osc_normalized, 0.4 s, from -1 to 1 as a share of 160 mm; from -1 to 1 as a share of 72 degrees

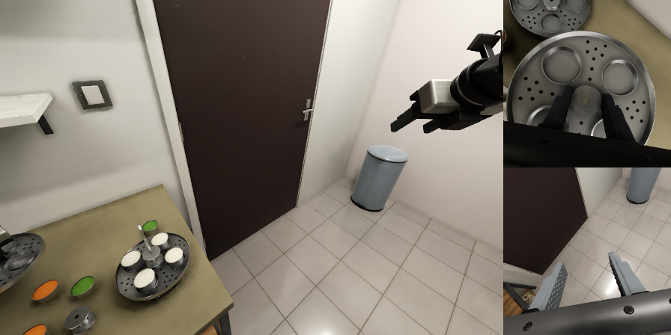R 469 -416 406, 69 -18 -71, -26 -97 0, 57. L 450 550 136, 26 43 -86, 85 -52 0, 39. Base. Camera 129 -12 543, 84 -12 -53, -14 -99 0

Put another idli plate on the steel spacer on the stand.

[0.000, 0.000, 0.000, 0.000, 0.000, 0.000, -0.04, 0.020, -0.376, 0.161, 0.000, 0.000, -0.038, 1.00, 0.000, 0.000, 0.000]
